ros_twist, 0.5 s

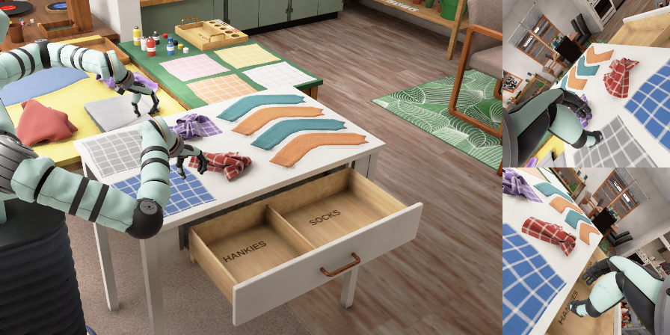R 543 -131 975, 6 0 -100, 100 4 6, 40, tips 13 13 104, 18 66 105, 4 65 105. L 528 165 1040, 0 0 -100, -100 -1 0, 35, tips 13 -16 104, 18 -64 105, 4 -65 105. Base. Camera -6 -1325 1853, 45 71 -55, 85 -52 2

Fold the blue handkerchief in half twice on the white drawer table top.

right_twist: {linear: {x: 0.038, y: 0.014, z: -0.053}, angular: {x: 0.00, y: 0.09, z: -0.03}}
right_gripper: {position: 0.041}
right_thumb: {thumb_x: 0.000, thumb_y: 0.000, thumb_z: 0.000}
right_index: {index_x: 0.000, index_y: 0.000, index_z: 0.000}
right_middle: {middle_x: 0.000, middle_y: 0.000, middle_z: 0.000}
left_twist: {linear: {x: 0.053, y: -0.074, z: -0.133}, angular: {x: 0.01, y: 0.01, z: 0.01}}
left_gripper: {position: 0.040}
left_thumb: {thumb_x: 0.000, thumb_y: 0.000, thumb_z: 0.000}
left_index: {index_x: 0.000, index_y: 0.000, index_z: 0.000}
left_middle: {middle_x: 0.000, middle_y: 0.000, middle_z: 0.000}
cmd_vel: {linear: {x: 0.000, y: 0.000}, angular: {z: 0.000}}
